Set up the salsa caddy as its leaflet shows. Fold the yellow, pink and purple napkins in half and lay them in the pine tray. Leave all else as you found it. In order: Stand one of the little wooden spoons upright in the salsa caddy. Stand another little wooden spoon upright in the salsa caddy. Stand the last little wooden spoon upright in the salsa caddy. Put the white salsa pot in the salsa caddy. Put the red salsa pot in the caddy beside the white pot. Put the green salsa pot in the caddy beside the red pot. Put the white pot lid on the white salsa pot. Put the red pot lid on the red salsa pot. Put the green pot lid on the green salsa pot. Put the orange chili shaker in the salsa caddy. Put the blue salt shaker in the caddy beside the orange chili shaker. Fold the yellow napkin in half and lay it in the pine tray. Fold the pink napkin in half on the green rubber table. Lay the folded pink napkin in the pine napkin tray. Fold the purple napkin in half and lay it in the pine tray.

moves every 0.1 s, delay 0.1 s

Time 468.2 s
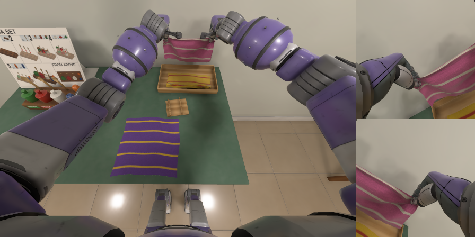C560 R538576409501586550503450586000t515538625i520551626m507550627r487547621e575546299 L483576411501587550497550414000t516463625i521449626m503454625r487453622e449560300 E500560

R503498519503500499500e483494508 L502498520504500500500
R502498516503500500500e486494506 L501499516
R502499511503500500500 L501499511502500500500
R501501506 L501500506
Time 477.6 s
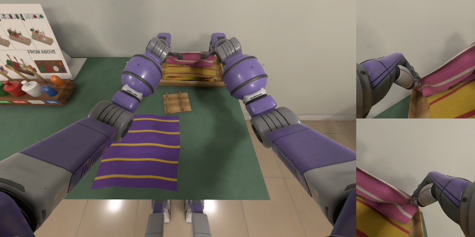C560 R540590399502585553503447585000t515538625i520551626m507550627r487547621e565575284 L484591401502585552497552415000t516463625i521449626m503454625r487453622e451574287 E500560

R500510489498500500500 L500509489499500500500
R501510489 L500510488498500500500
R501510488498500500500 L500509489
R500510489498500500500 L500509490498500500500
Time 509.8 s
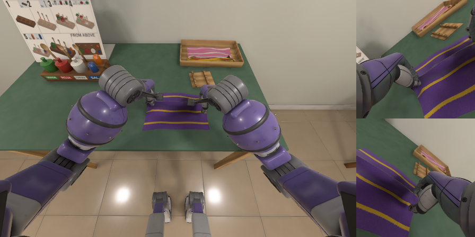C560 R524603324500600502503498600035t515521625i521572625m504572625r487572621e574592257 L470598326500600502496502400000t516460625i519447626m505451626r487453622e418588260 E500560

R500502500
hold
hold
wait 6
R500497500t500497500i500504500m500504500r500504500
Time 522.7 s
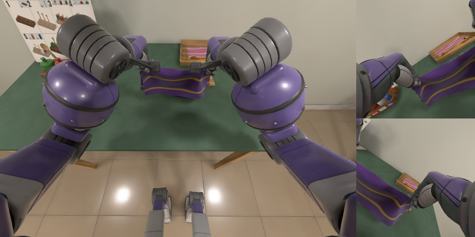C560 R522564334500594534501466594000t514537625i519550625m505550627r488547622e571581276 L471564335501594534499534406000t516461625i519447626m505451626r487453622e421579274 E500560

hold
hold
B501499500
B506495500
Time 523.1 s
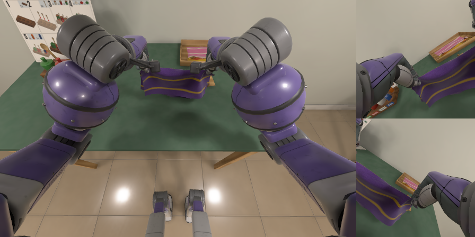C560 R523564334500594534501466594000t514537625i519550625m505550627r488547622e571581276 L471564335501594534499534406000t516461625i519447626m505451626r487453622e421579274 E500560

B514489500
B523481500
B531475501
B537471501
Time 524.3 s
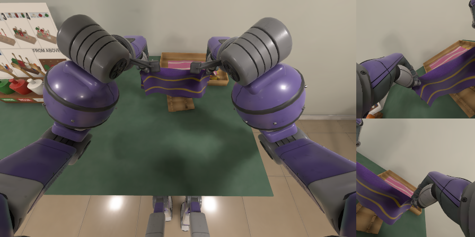C560 R522564334500594534501466594000t514537625i519550625m505550627r488547622e570580274 L471564335500594534499534406000t516461625i519447626m505451626r487453622e420579273 E500560

hold
hold
hold
hold
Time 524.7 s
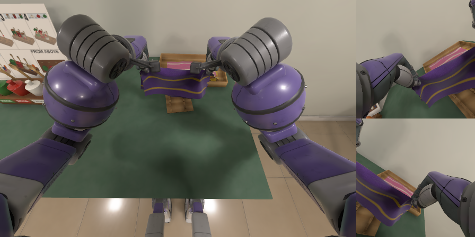C560 R523564334500594534501466594000t514537625i519550625m505550627r488547622e572581276 L471564335501594534499534406000t516461625i519447626m505451626r487453622e421579275 E500560

hold
hold
hold
hold
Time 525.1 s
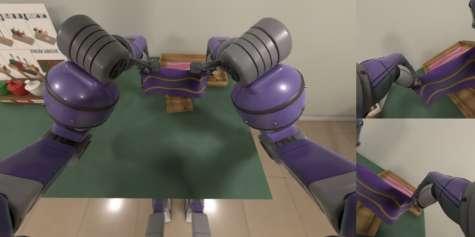C560 R523564334500594534501466594000t514537625i519550625m505550627r488547622e571581276 L471564335501594534499534406000t516461625i519447626m505451626r487453622e421579274 E500560

hold
R502499505 L502499505
R504499511501500500500 L504499511501500500500
R506499517502500500500 L506498517502500500500
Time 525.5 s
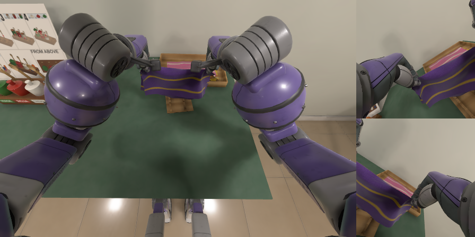C560 R523563335500594535501465594000t514537625i519550625m505550627r488547622e571580276 L472563336500594534499534406000t516461625i519447626m505451626r487453622e421579275 E500560

R508498521502500500500 L507498521502500500500
R509497524502500500500 L508497525503500500500
R509497526503500500500 L509497527503501500500
R509498527503501500500 L509497527503501500500
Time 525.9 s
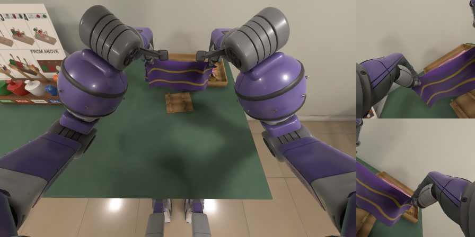C560 R526563345501593537501463593000t514537625i519550625m505550626r488547622e573579277 L475563346500593537499537407000t516461625i519447626m505451626r487453622e424578278 E500560

R509498527503501500500 L508498527503500499500
R508498526503500500500 L508499526503500499500
R508498526503500500500 L508499525503500500500
R508499526503500500500t505527487 L507499526503500500500
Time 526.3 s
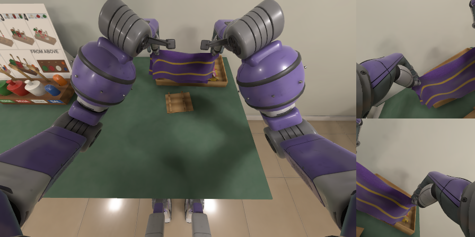C560 R530561358501591541502459591000t514542624i519551625m505546624r488547622e574576279 L479562359501591541498541409000t516460625i519447626m505451626r487453622e430575283 E500560

R507501525i500482492 L507499526503500500500
R507499525503500500500 L506499526503500500500e506492509
R506499525503500500500e501493506 L506499525503501500500e506492508
R506500525503501500500 L506499525503501499500e507492507
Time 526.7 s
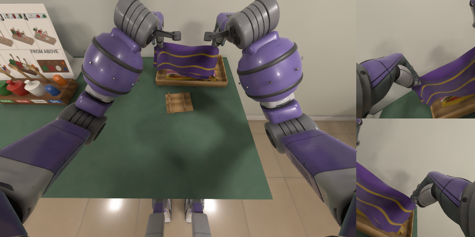C560 R533561368501590544502456590000t515544623i521549625m505546624r488547622e573574281 L481561369501590544498544410000t516460625i519447626m505451626r487453622e432572286 E500560

R506500525503501500500 L506500525503500499500
R506501524 L506501525503500500500
R506500524502500500500 L506501525
R506500524503500500500i497485493m499496497r500504500 L505500525502500500500e504488509
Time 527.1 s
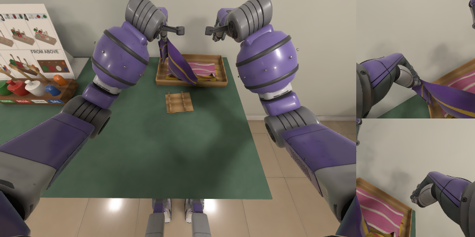C560 R536562380502589546502454589000t515544623i522549625m505546624r488547622e572571285 L484562382501588547498547412000t516460625i519447626m505451626r487453622e437568290 E500560

R505501524503500500500 L505501524503500499500e500485510
R505502524503500500500 L504501525503500499500e503486509
R505502524503500500500t503514493i496490495m501497498 L504501525503501500500
R505502524t501503499i497497499m501501500 L504502524
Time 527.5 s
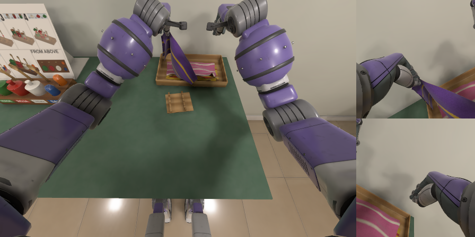C560 R538562390502587549502451587000t514547622i524548625m503547624r488550622e570568287 L486562391502587549498549413000t516460625i519447626m505452626r487453622e438563293 E500560

R504502524502501500500t500497501i498500500m500502501 L504503524502500500500
R504503524503501500500t500497500i500498499 L504503524503500499500
R504504523503500500500t500498500i500498499 L504503523
R503503521502500500500m500501501 L503503522502501500500
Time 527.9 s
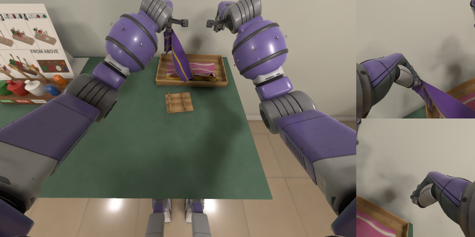C560 R540563400502586552503448585000t514543623i522550625m504549624r488551622e567565291 L488563402502585552498552415000t516460625i519447626m505452626r487453622e444558297 E500560

R502502519502500500500 L503502520503501500500
R502502515502500500500 L502502516
R502502511t501500500 L501502511
Rt501500499i501502500 L501501506501500500500
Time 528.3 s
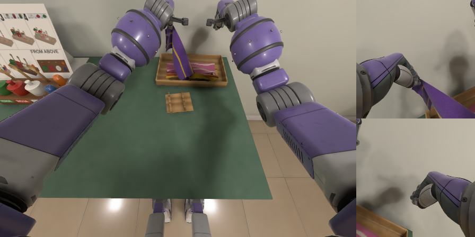C560 R541564408502584554503446584000t513541623i522548625m504550625r488551622e563560294 L489564410503584554497554416000t516460625i519447626m505452626r487453622e451552299 E500560

R500500502
hold
hold
hold
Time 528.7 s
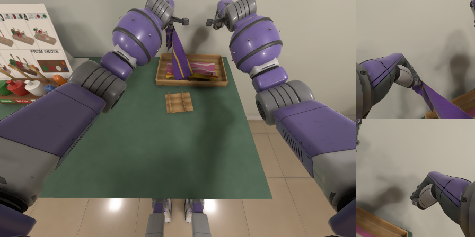C560 R541564409502584554503446584000t513541622i522548625m504550625r488551622e563560295 L489564411503584555497555416000t516460625i519447626m505452626r487453622e451552299 E500560

Rm500499499
hold
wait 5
R501500498t501499500i501505501m500501500r499502500 L500499498
R501500497t500490501i501514503m500510501r499509501 L500497495
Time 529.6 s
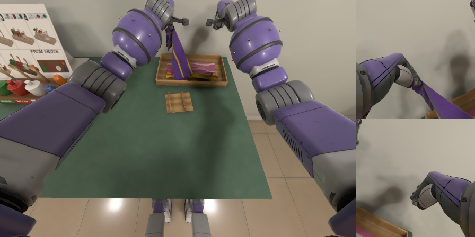C560 R541564409502584554503446584000t513540622i522548625m503549625r488551622e563560294 L489564411502584555497555416000t516460625i519447626m505452626r487453622e451552299 E500560

R501500495t500480502i502523503m500522503r499521501 L501496493
R502499493499500500500t501478501i502526502m500523501r500523500 L501494491
R502500492i500519498m501516499r501515499 L502493490500499500500
R502500492499500500500t501493500i498510498r501507499 L502493489
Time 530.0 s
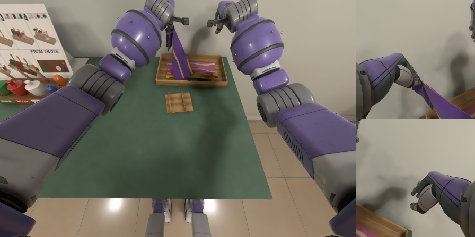C560 R542564407502584554503446584030t513523624i524567628m503569627r487569623e564561293 L489562408502584555497555416000t516460625i519447626m505452626r487453622e449554299 E500560

R502500491499500500500 L502493488
R502500491t500500501i499500500m500501500r500501500 L502492488
R502500490499500500500t501501500 L502491488
R502500490498500500500i499499499 L503491487
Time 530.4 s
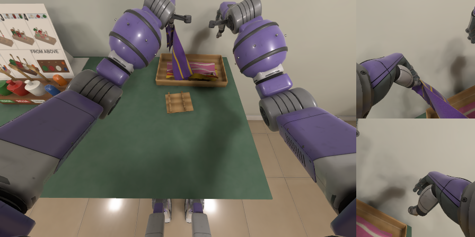C560 R542564402502585552503447585045t514516624i522577626m504576625r488576622e567564291 L490559402502584555497555416000t516460625i519447626m505452626r487453622e446557297 E500560

R502500490t501501500 L503491487e494501499
R502500490499500500500 L502491487e494500500
R501500490498500500500 L503491487
R501500490497500500500 L504491486
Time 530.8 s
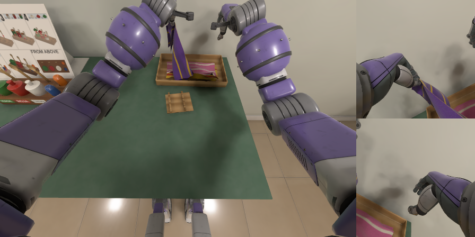C560 R543564398502586551503449586043t515517624i521576625m504576625r488576622e569566289 L491555397502584555497555416000t516460625i519447626m505452626r487453622e445558297 E500560

R501501489e508501496 L504490485
R501501488498500500500 L504490485
R502502487497500500500 L505490485
R501501488497500500500 L505489484
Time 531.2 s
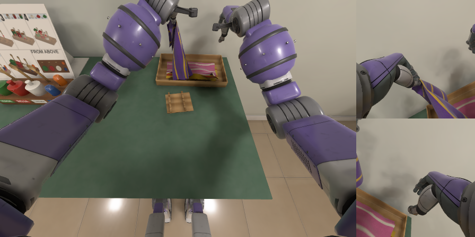C560 R544565393502588548503452587043t515518624i521576625m504576625r488576622e572567288 L493551391502584555497555416000t516460625i519447626m505452626r487453622e444559296 E500560

R501501488497500500500 L504489485
R501501487497500500500 L503488485
R501502488497500501500 L502488486
R501501489 L500487487e493492504
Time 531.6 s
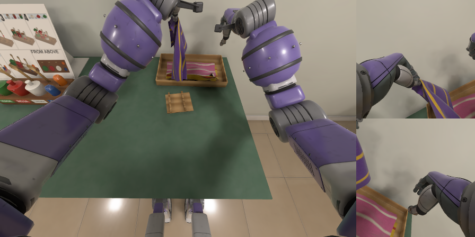C560 R544565387502590544503456590043t515518624i521576625m504576625r488576622e574568285 L495546384502584555497555416000t516460625i519447626m505452626r487453622e443559296 E500560

R502501489497500500500 L499486488e487487505
R502501489497500500500 L498485489e491488504
R501501489497500500500 L497483490e496490503
R501502488497500500500 L498484490
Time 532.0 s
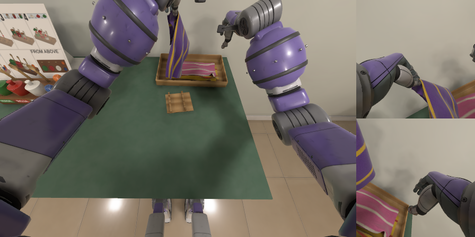C560 R545566382501591541503459591043t515518624i521576625m504576625r488576622e577569283 L494539378502584555497555416000t516460625i519447626m505452626r487453622e440555298 E500560

R502501489497500500500 L498483490
R502502490497500500500 L498484490
R501501491497500500500 L497485490e495489504
R501501491497500500500 L496487489e492489503
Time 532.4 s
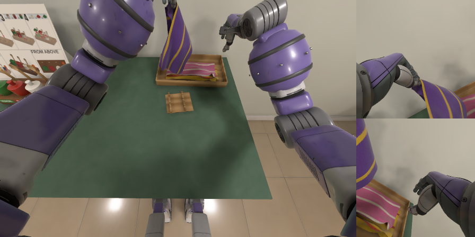C560 R546567378501593538503462593043t515518624i521576625m504576625r488576622e578570282 L493533375502584555497555416000t516460625i519447626m505452626r487453622e439553298 E500560

R500501492498500500500 L494491487
R500501493498500500500 L492492485
R500502493 L488494484
R500501493499500500500 L482494483e481497497
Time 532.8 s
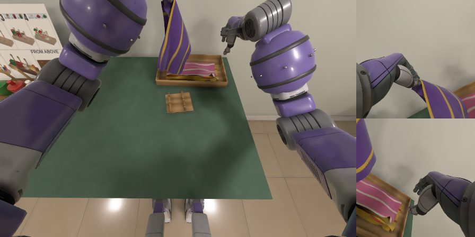C560 R546567374501594534503466594043t515518624i521576625m504576625r488576622e579571281 L490528368502584555497555417000t516460625i519447626m505452626r487453622e434550298 E500560

R500502494499500500500 L477495483e476497495
R500501495498500500500 L473496482e476500493
R500501496 L473497482
R500501496499500500500 L473498483
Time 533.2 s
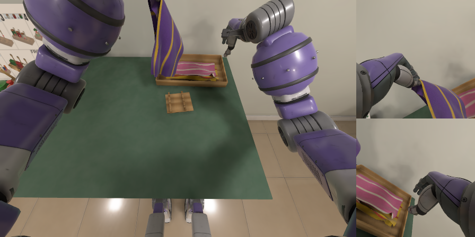C560 R546568371501595532504468595043t515518624i521576625m504576625r488576622e580571280 L480526360502583555497555417000t516460625i519447626m505452626r487453622e424550295 E500560

R500501497 L477499486
R500501498 L483499490
L491500495
hold
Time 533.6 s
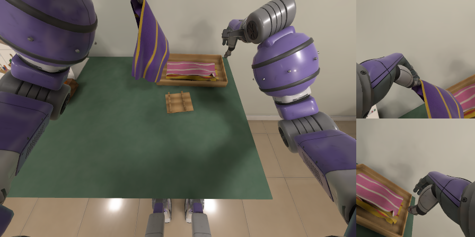C560 R546568370501595532504468595043t515518624i521576625m504576625r488576622e580571280 L471525355502584555497555416000t516461625i519447626m505452626r487453622e418552292 E500560

L500500500
hold
hold
hold
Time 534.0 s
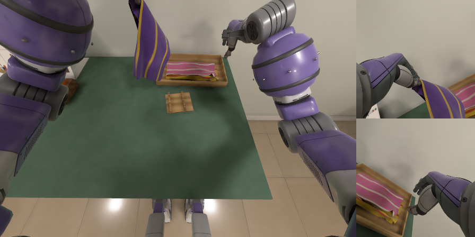C560 R546568370501595532504468595043t515518624i521576625m504576625r488576622e580571280 L471526355502584555497555416000t516461625i519447626m505452626r487453622e418552292 E500560

hold
hold
hold
hold
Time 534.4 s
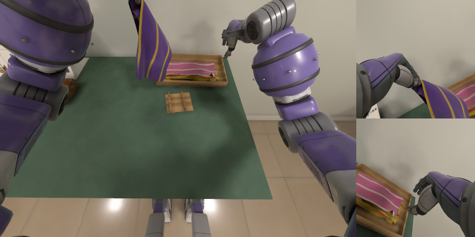C560 R546568370501595532504468595043t515518624i521576625m504576625r488576622e580571280 L471526355502584555497555416000t516461625i519447626m505452626r487453622e418552292 E500560

hold
hold
hold
hold
